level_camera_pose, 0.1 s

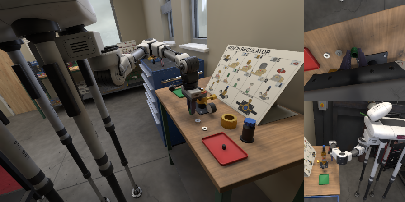R 131 387 594, 0 100 0, -22 0 98, 20. Base. Camera 1282, -8 46 89, 99 17 0
R533597399500600500478500598020 B500500500

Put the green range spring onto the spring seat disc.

R535586400500600500478500598000
